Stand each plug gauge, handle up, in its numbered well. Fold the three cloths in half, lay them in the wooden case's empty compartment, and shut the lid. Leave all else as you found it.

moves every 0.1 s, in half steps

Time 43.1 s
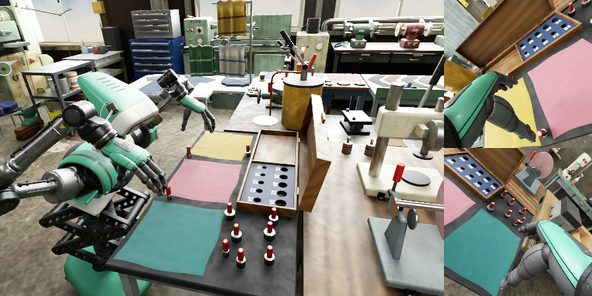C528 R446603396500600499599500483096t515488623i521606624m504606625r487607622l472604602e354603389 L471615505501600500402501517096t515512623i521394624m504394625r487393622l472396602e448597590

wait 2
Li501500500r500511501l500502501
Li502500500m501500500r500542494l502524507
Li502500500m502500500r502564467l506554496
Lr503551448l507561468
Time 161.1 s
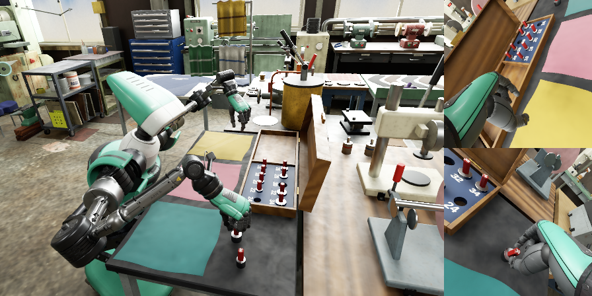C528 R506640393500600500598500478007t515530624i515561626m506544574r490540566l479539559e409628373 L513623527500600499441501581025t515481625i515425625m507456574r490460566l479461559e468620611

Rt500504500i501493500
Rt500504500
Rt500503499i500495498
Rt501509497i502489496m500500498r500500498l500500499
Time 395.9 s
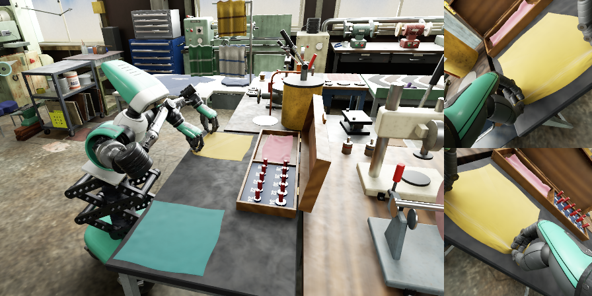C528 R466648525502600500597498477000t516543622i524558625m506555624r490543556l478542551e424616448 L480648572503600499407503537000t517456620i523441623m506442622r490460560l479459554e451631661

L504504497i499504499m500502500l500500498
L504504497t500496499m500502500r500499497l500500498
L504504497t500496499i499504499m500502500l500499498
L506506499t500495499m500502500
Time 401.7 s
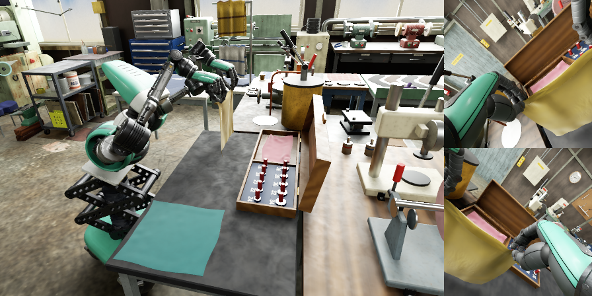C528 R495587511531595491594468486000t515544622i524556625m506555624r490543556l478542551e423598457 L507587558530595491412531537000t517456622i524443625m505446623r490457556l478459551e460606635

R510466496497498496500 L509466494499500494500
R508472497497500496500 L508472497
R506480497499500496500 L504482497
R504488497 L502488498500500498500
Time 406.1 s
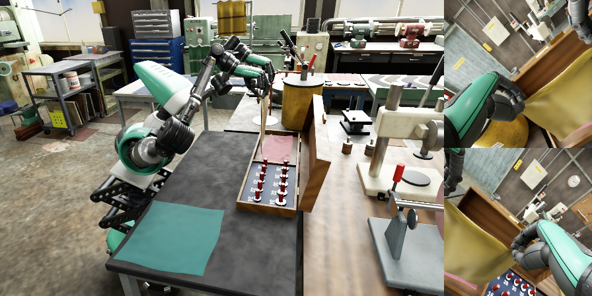C528 R534581501533594491593466486000t515544622i523556625m506555624r490543556l478542551e461596450 L546582548533594491413534537000t517456622i524443625m505446623r490457556l478459551e497603623

hold
hold
hold
hold
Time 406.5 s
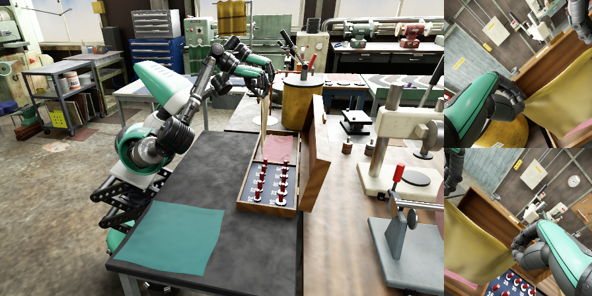C528 R534581501533594491593466486000t515544622i523556625m506555624r490543556l478542551e461596450 L546582548533594491413534537000t517456622i524443625m505446623r490457556l478459551e497603623

hold
hold
hold
hold
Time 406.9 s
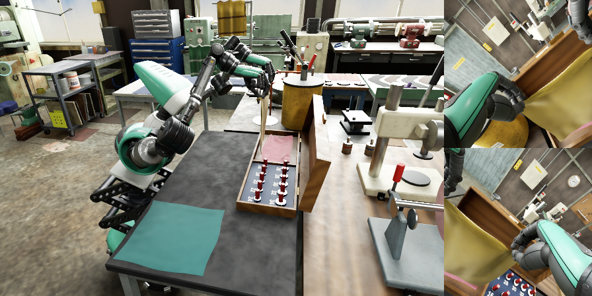C528 R534581501533594491593466486000t515544622i523556625m506555624r490543556l478542551e461596450 L546582548533594491413534537000t517456622i524443625m505446623r490457556l478459551e497603623

hold
hold
hold
hold
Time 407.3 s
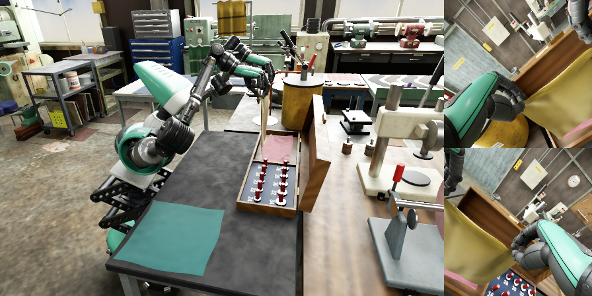C528 R534581501533594491593466486000t515544622i523556625m506555624r490543556l478542551e461596450 L546582548533594491413534537000t517456622i524443625m505446623r490457556l478459551e497603623

hold
hold
hold
hold
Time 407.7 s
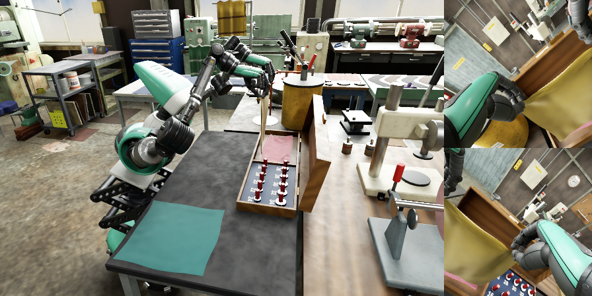C528 R534581501533594491593466486000t515544622i523556625m506555624r490543556l478542551e461596450 L546582548533594491413534537000t517456622i524443625m505446623r490457556l478459551e497603623

hold
hold
hold
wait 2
R496502501 L498502500
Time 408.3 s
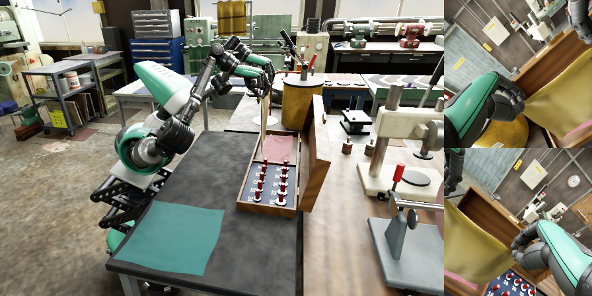C528 R534581501533594491593466486000t515544622i523556625m506555624r490543556l478542551e461596450 L546582548533594491413534537000t517456622i524443625m505446623r490457556l478459551e497603623

R494506501 L496506501
R494510501 L496512501
R494514501 L496516503
R494516503 L498518502
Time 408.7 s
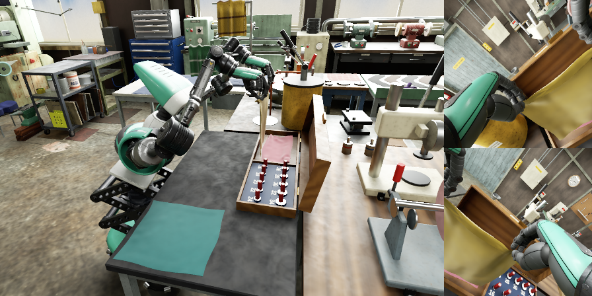C528 R533584501533594491593466486000t515544622i523556625m506555624r490543556l478542551e460597449 L545584548533594491413534537000t517456622i524443625m505446623r490457556l478459551e497605624

R496518501 L498520500i498508497
R502522498500500502500 L504522497
R512524496 L513524496500500502500
R521526494500500502500 L523526494
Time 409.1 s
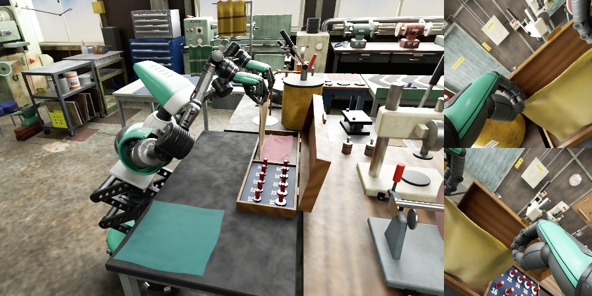C528 R534588501532594491593467486000t515544622i523556625m506555624r490543556l478542551e461599448 L546589548532594491413534537000t517456622i523443625m505446623r490457556l478459551e498607625

R529526493500500502500 L529526493500500502500
R533526491 L531526491
R531526491 L531526491
R531526491 L531526491
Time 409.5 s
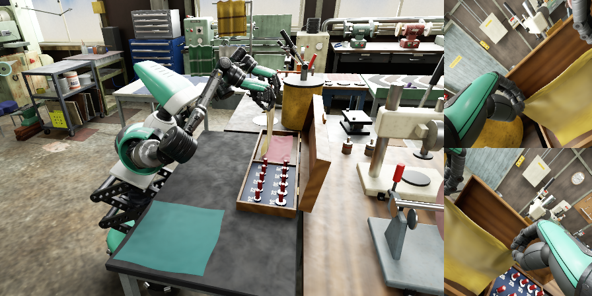C528 R540594499531595491594468486000t515544622i523556625m506555624r490543556l478542551e463603447 L553595546531594491413533537000t517456622i523443625m505446623r490457556l478459551e500610624

R533526491500500498500 L533526491500500498500
R533524491e503512495 L533526492
R533524491e501510496 L533526491
R533524491500500498500 L531524491500500498500e504510497
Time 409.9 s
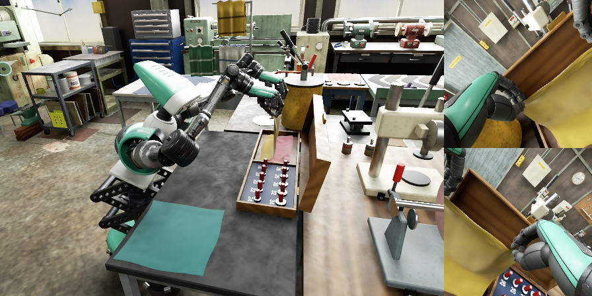C528 R547599497532594491593467486000t515544622i523556625m506555624r490543556l478542551e464605447 L559600544532594491413533537000t517456622i523443625m505446623r490457556l478459551e501614623

R531528491 L531528491e504510497
R531528491499500496500 L531526493499500496500
R531530491499500494500 L529530491499500494500
R531530491499500494500 L529530493499500494500
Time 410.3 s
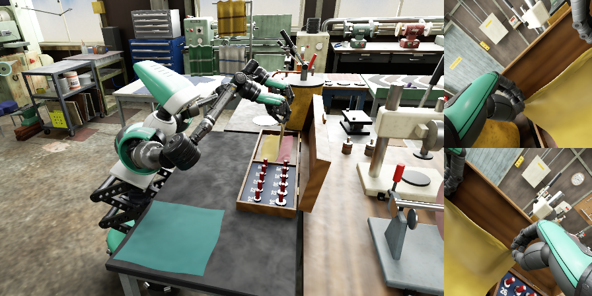C528 R555606495534593490593465487000t515544622i523556625m506555624r490543556l478542551e465608446 L567606542534593491414535537000t517456622i523443625m505446623r490457556l478459551e502616622

R529530491499500494500 L529530493499500494500
R529530491499500492500 L527530493497500492500
R527530493499500492500 L525532492497500492500
R527530493499500494500 L525530492499500494500
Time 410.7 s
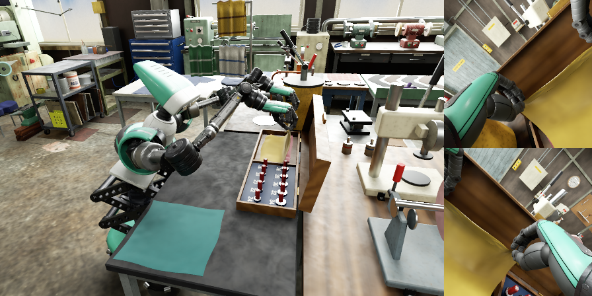C528 R561613493538592489591460487000t515544622i523556625m506555624r490543556l478542551e466613445 L573613540539592489416540536000t517456622i523443625m505446623r490457556l478459551e503621622

R525530494499500494500 L525528492499500494500
R523528492497500494500 L523526494499500494500
R521524492497500494500 L521526494499500494500
R517522495499500494500 L518522497497500494500
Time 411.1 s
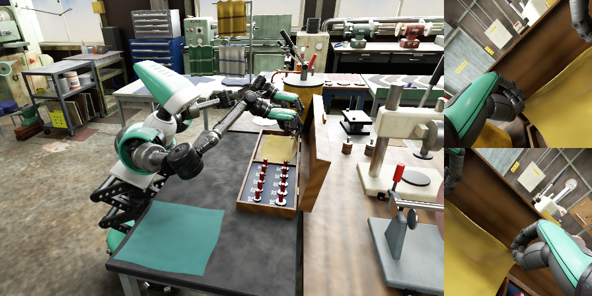C528 R567619491542590488589457488000t515544622i523556625m506555624r490543556l478542551e467616444 L579619539542590489417543536000t517456622i523443625m505446623r490457556l478459551e504624622

R515520495499500494500 L515522495497500494500
R513516496499498494500 L513516496499500494500
R512514496499500496500 L510514496499500496500
R508512497499500496500 L508512499499500496500e499502506
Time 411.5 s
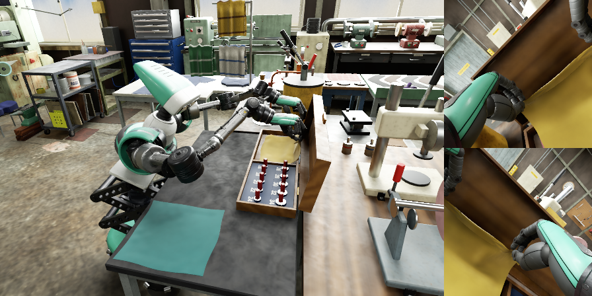C528 R570622490545588487588453488000t515544622i523556625m506555624r490543556l478542551e468619444 L582623537545588487419547535000t517456622i523443625m505446623r490457556l478459551e504627622

R506510499e497502496 L508510499
R504508499500500498500e498498498 L506506499500500498500
R502502500 L502502498
R500500500 L500500500
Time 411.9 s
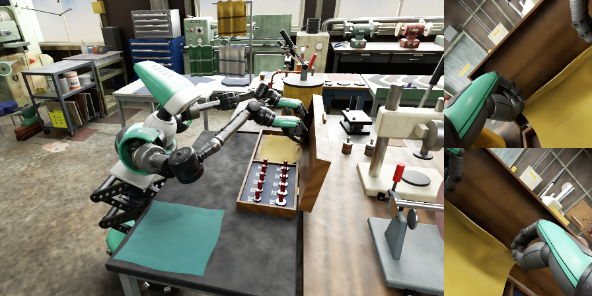C528 R571624490547587487587452488000t515544622i523556625m506555624r490543556l478542551e467619443 L583624537547588487420548535000t517456622i523443625m505446623r490457556l478459551e504627622

R500500500
hold
hold
hold
hold
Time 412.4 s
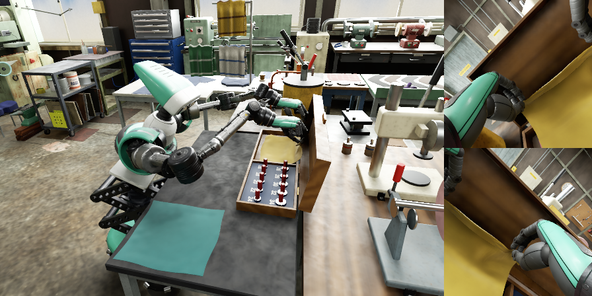C528 R571624490547588487587452488000t515544622i523556625m506555624r490543556l478542551e467619443 L583625537547588487420548535000t517456622i523443625m505446623r490457556l478459551e504627622

L498498500
R498498500 L498498500
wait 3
R496498501 L496498501
R494498501 L492498503
R488498504 L488498504
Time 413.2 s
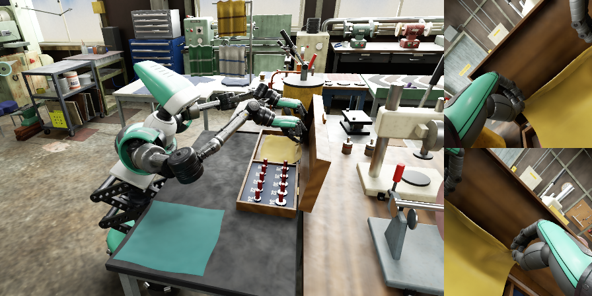C528 R571624490547588487587452488000t515544622i523556625m506555624r490543556l478542551e467619443 L583624537547588487420548535000t517456622i523443625m505446623r490457556l478459551e504627623

R485498505500500502500 L485500505
R481498505 L479500506500500502500
R477500506500500502500 L475498506
R470500505500500502500 L473498507500500502500
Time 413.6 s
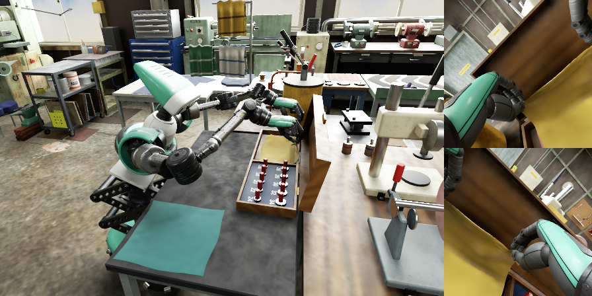C528 R567624491546588487587453488000t515544622i523556625m506555624r490543556l478542551e466619442 L579624539546588487419547535000t517456622i523443625m505446623r490457556l478459551e503628625

R467500508500500502500 L469502507501500504500
R465504510501500504500 L467504508
R465506510 L467506508501502504500
R465508508501500504500 L467506509
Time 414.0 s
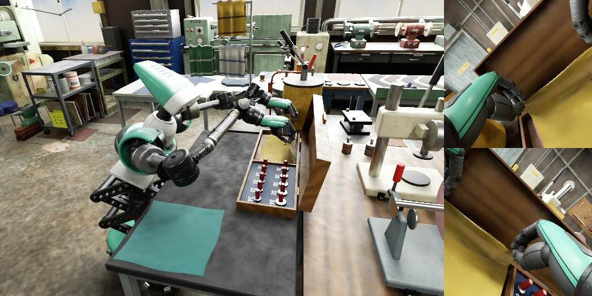C528 R560625493544589488588455488000t515544622i523556625m506555624r490543556l478542551e464619440 L572626540544589487418546536000t517456622i523443625m505446623r490457556l478459551e502629629

R465510508501500504500e486498488 L467508509501500504500
R467512508501500504500e486494490 L469510507
R469512507501500504500 L469512507503500504500
R469514507501500504500 L471516507503500504500
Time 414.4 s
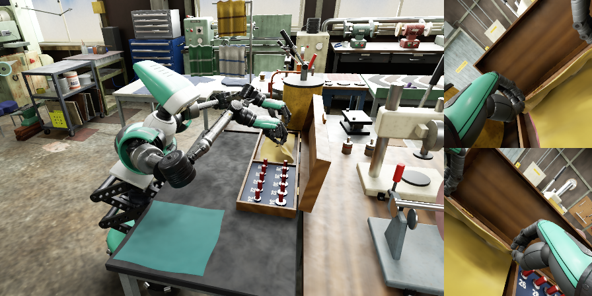C528 R552628495542590488589457488000t515544622i523556625m506555624r490543556l478542551e461619438 L565628542542590488418544536000t517456622i523443625m505446623r490457556l478459551e501629632

R471518507501500504500 L471516507501500504500
R471520509501500504500 L473518507501500504500
R471520509501500504500 L473518507501500504500
R475520506 L475520506
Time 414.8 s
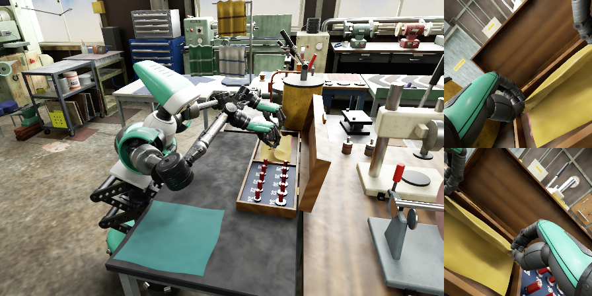C528 R546632497540591489590459488000t515544622i523556625m506555624r490543556l478542551e459620436 L559632544540591489416541536000t517456622i523443625m505446623r490457556l478459551e499631635

R479520506 L479518506
R483518505500500502500 L483516505
R485516505 L485514505e494498511
R487512504 L487512504
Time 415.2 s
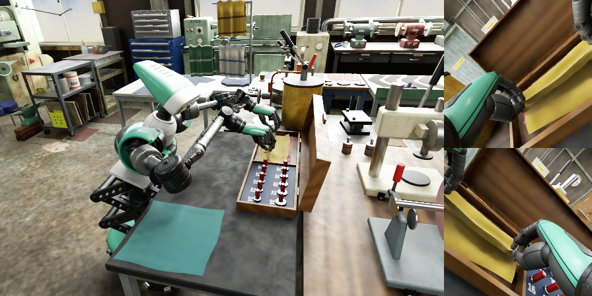C528 R542636498539591489591460488000t515544622i523556625m506555624r490543556l478542551e458622435 L555636545540591489416541536000t517456622i523443625m505446623r490457556l478459551e498632638

R490510502 L490510504
R494508501 L492508501
R496506501
R496502501 L498502500
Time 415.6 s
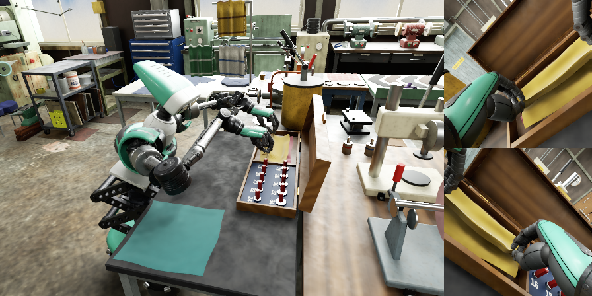C528 R541638498539591489591460488000t515544622i523556625m506555624r490543556l478542551e458623434 L554638545540591489416541536000t517456622i523443625m505446623r490457556l478459551e497633639

hold
hold
hold
R502502500500500502500 L500500500501500504500
R504504499503500504500 L502502500503500506500
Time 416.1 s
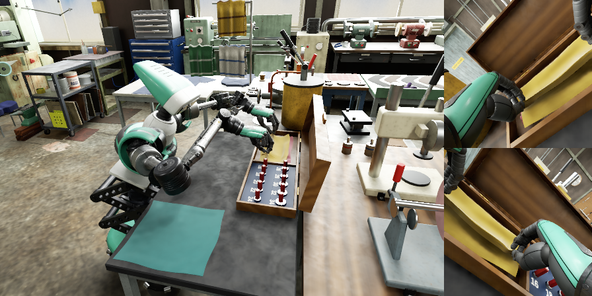C528 R541638498538592489591460487000t515544622i523556625m506555624r490543556l478542551e458623434 L553638545539592489416540536000t517456622i523443625m505446623r490457556l478459551e497633639

R504506499503500506500 L504504499503500506500
R504506499501500508500 L504506499501500508500
R504506499501500506500 L504506501501500508500
R504504499501500504500m500495498 L504504501503500506500
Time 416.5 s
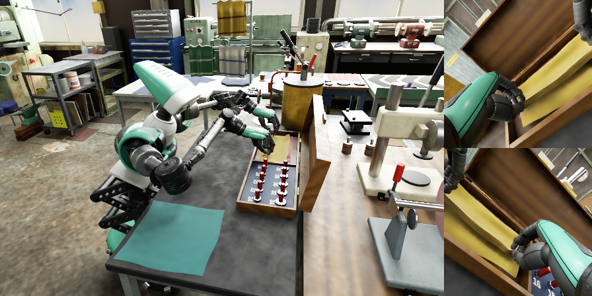C528 R542640498534594490593465487000t515544622i523556625m506555624r490543556l478542551e458623435 L554639545534594490414535537000t517456622i523443625m505446623r490457556l478459551e498632638

Rt501502499i499498499m500499499r499499502l500499501 Lt499497499i499503499m501500500r500501502l500500501
Rt500491501i500506500m500507500r500498506l500499503 Lt499509501i500495500m501492501r500501504l501502503
Rt500483502i500511501m500512501r500499506l501497506 Lt498518502i500489500m501487502r500504507l501502505
Rt499483502i501512501m500512501r500498508l501498507 Lt499519502i501489500m500487501r500502508l500501504
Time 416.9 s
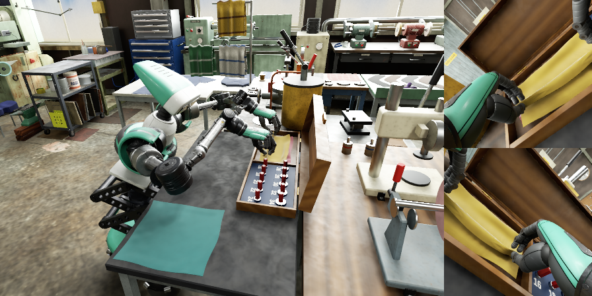C528 R542640498533594490593466487010t515536623i523561625m506561624r490542560l478540554e459623435 L555640545533594491413533537010t516463623i523439625m506439625r490459560l479460554e498632637

Ri500507500l501499505 L500500500t499512501l500501502
Lt500504500m500497500l500500502
hold
Rl500500501 Lr500500501l500500502
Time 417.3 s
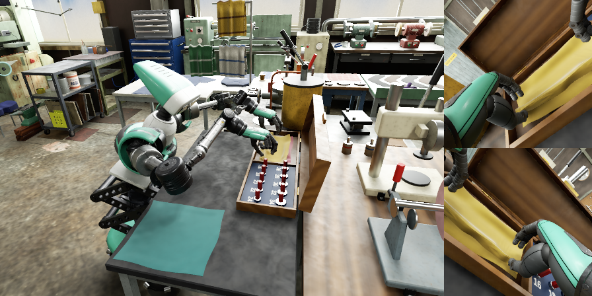C528 R542640498533594490593466487028t515525624i523568625m506568625r490540566l479539559e459623435 L555640545533594491413534537028t515475624i524432625m506431625r490460566l478461558e498632637

R498494500 L498494500l500500502
R498488500e498488500 L498486500
R496478503 L496478501
R494472503 L492472501
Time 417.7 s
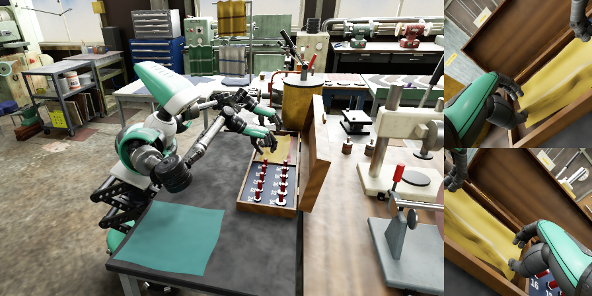C528 R541637498533594490593466487028t515525624i523568625m506568625r490540566l478539560e459621435 L554637545533594491413533537029t515475624i524432625m506431625r490460566l478461559e499632637

R487466504503500504500 L486464502501500504500
R480462503503500508500 L481462505501500508500e499476496
R473460507502500510500 L471460507502500510500e499472494
R467462509502500512500 L465462508502500512500e497470496
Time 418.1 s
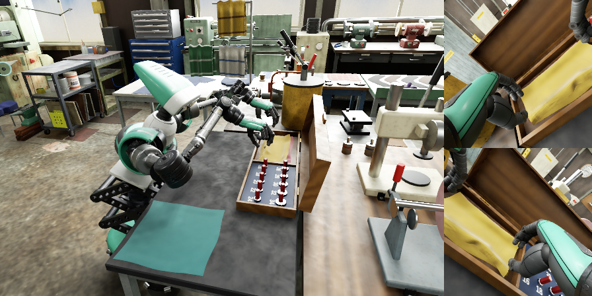C528 R537629499528596492595471486028t515525624i523568625m506568625r490540566l478539560e458618436 L549629546527596492412528538029t515475624i524432625m506431625r490460566l478461559e499627636

R463466510502500512500 L461466510504500512500e499478496
R461468508504500512500 L459468511504500512500e499478494
R461472508504500513500 L459470509504500512500
R459472509504500512500 L457470509504500512500
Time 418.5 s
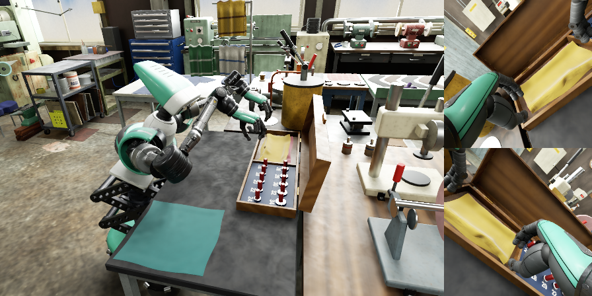C528 R528623501519598495597480485028t515525624i523568625m506568625r490540566l478539560e458614437 L540623549519598495410520538029t515475624i524432625m506431625r490460566l478461559e498622635

R457474509502500512500 L457476511504500513500
R457478509502500512500 L457478511502500512500
R459480509502500512500 L459480511502500512500
R461484508502500510500 L463482510504500510500
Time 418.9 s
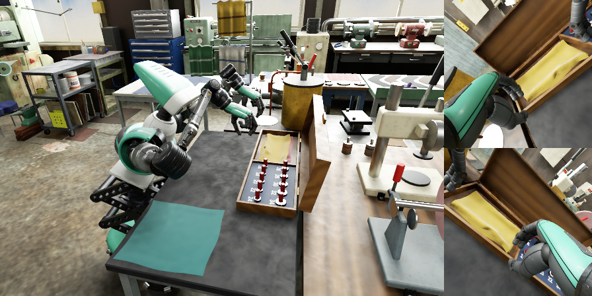C528 R520619503512599497598487485028t515525624i523568625m506568625r490540566l478539560e458611438 L532619551512599497409512538029t515475624i524432625m506431625r490460566l478461559e498619635

R467488508503500508500 L469488507503500508500
R475492506503500506500 L475492506501500506500
R482494503501500506500 L483494505501500506500
R488496504 L488496504
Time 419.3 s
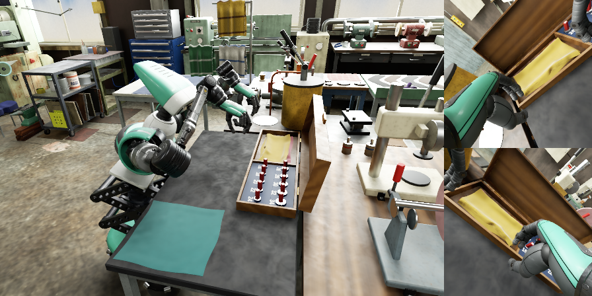C528 R514617505507600498599492485028t515525624i523568625m506568625r490540566l478539560e458610438 L526617553507600498408507539029t515475624i524432625m506431625r490460566l478461559e498618635

R494498503
L496498501
hold
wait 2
B499497500
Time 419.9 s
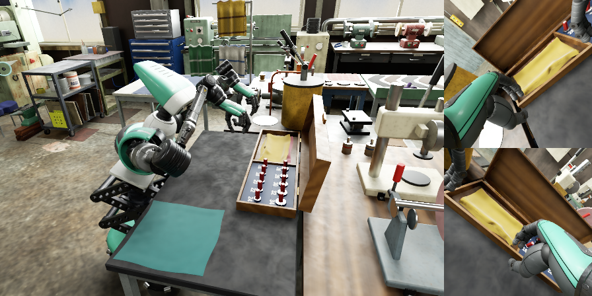C528 R513617505507600498599493485028t515525624i523568625m506568625r490540566l478539560e458609439 L525617553507600498408507539029t515475624i524432625m506431625r490460566l478461559e498618635

B497491500
B494483500
R495498495 B491477500
R495498495 B489471500
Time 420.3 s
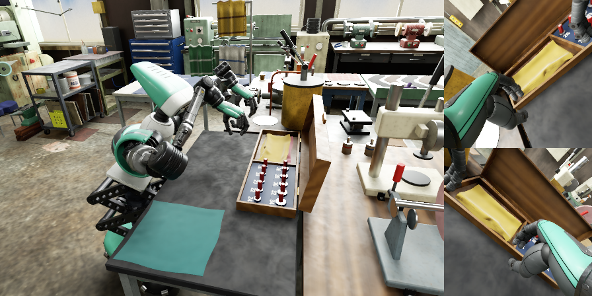C528 R510617499507600498599493485028t515525624i523568625m506568625r490540566l478539560e454609433 L522617547506600498408507539029t515475624i524432625m506431625r490460566l478461559e494618629

B487465500
B486460500
B484455500
B482451500
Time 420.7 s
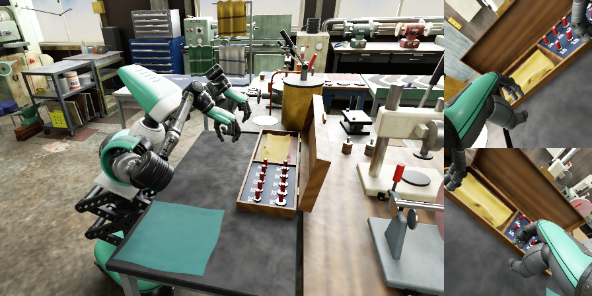C528 R501617484507600498599493485028t515525624i523568625m506568625r490540566l478539560e446609417 L514617532506600498408507539029t515475624i524432625m506431625r490460566l478461559e486618613

B480447501
B480444500
B479442500
B478441500
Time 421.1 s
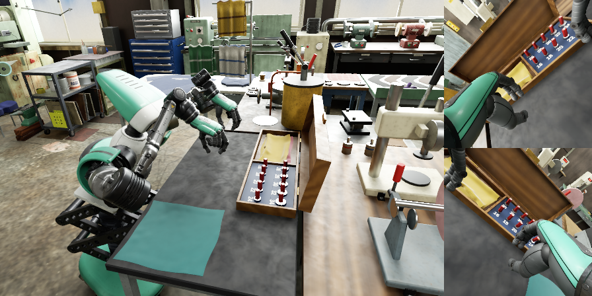C528 R489617462507600498599493485028t515525624i523568625m506568625r490540566l478539560e433609395 L501617510507600498408507539029t515475624i524432625m506431625r490460566l478461559e473618591

B478440500
B478440500
B479441500
B479443500
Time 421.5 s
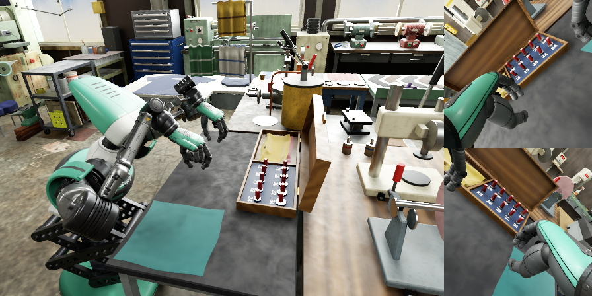C528 R475617438507600498599493485028t515525624i523568625m506568625r490540566l478539560e420609372 L487617486507600498408507539029t515475624i524432625m506431625r490460566l478461559e460618568

B480445500
B481448501
B483452501
B484457500
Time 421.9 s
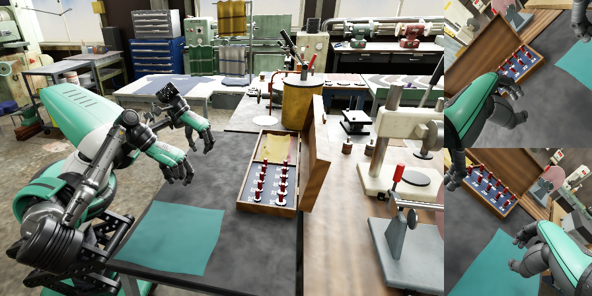C528 R463617417507600498599493485028t515525624i523568625m506568625r490540566l478539560e408609351 L475617465507600498408507538029t515475624i524432625m506431625r490460566l478461559e448618547

B486462500
B488467500
B491473500
B493480500
